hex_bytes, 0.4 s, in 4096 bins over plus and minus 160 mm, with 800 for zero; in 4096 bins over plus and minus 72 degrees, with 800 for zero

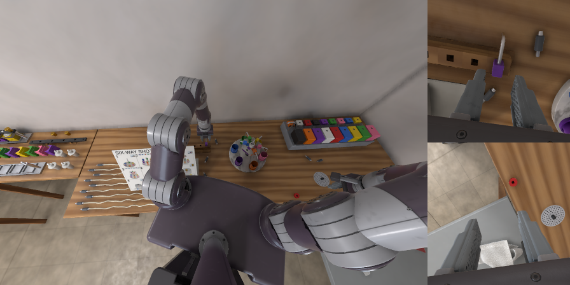R 478 594 96, 0 100 0, 21 0 98, 48. L -52 799 477, 0 100 0, 100 0 6, 35. Base. Camera 922, 0 87 49, 100 0 0

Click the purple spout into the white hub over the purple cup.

7FE7FB8008008008007C47E67FE8AB800800800A15800800800
